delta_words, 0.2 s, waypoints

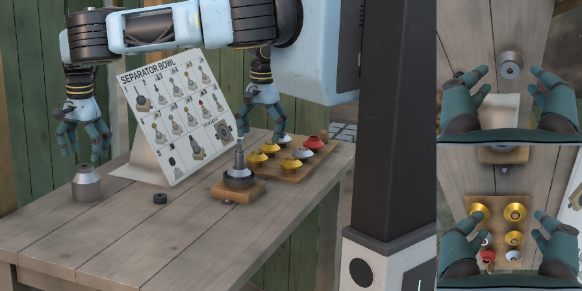R 109 544 1641, 0 100 -1, -89 0 46, 80, tips 19 -48 131, 19 48 131, -19 48 131, -19 -48 131. L -309 536 1478, 1 100 0, -89 1 46, 66, tips 19 41 131, 19 -41 131, -19 -41 131, -19 41 131. Base. Camera 640, 0 33 94, 100 0 0

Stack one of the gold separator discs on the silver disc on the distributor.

R right 19 down 13 away 57 tipaway 0 open 1t500500500i500501500m500501500r500499500 L right 0 open 1t500501500i500500500m500500500 B500500500
